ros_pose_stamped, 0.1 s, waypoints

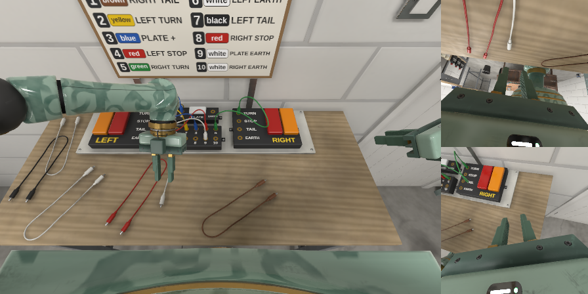R 388 -404 211, 56 25 -79, 42 -91 1, 26. L 333 154 104, -67 5 -75, -11 -99 3, 26. Base. Head 0 57. Camera 107 0 606, 54 0 -84, 0 -100 0
right_pose: {position: {x: 0.3877, y: -0.4036, z: 0.2112}, orientation: {x: -0.925, y: -0.203, z: -0.314, w: 0.064}}
right_gripper: {position: 0.0256}
left_pose: {position: {x: 0.3326, y: 0.1541, z: 0.1041}, orientation: {x: -0.932, y: 0.056, z: 0.357, w: 0.005}}
left_gripper: {position: 0.0256}
base: {forward: 0.0000, left: 0.0000, turn_left: 0.000}
head: {pan: 0.002, tilt: 1.000}

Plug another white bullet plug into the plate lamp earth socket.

right_pose: {position: {x: 0.3871, y: -0.4035, z: 0.2113}, orientation: {x: -0.925, y: -0.203, z: -0.314, w: 0.064}}
left_pose: {position: {x: 0.3156, y: 0.1666, z: 0.0767}, orientation: {x: -0.892, y: 0.034, z: 0.450, w: 0.013}}
left_gripper: {position: 0.0262}
base: {forward: 0.0000, left: -0.0007, turn_left: 0.000}
head: {pan: -0.005, tilt: 0.999}
